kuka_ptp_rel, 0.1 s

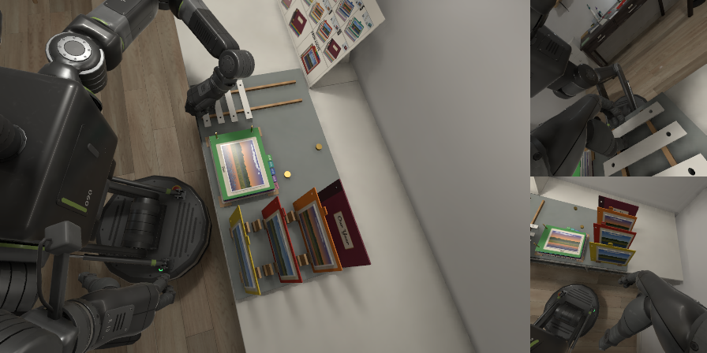R joints 131 64 -72 130 127 -102 84, 251 -189 1104, -42 22 -88, 90 -1 -44, 96, tips 15 -12 123, 23 106 124, 6 106 125, -10 40 66, -22 39 60. L joints 77 75 -80 121 115 -100 -112, 263 310 831, 0 0 -100, 94 34 0, 25, tips 15 -27 125, 23 -67 125, 7 -67 125, -10 -40 66, -22 -39 60. Torso joints 213. Base. Camera 426 -155 1592, 6 33 -94, 99 8 9

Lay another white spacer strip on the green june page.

L: GRIP(15.3)
L: SET_thumb({thumb_x -0.1, thumb_y -3.1, thumb_z 0.0})
L: SET_index({index_x 0.0, index_y 2.0, index_z 0.0})
L: SET_middle({middle_x 0.0, middle_y 2.5, middle_z 0.0})
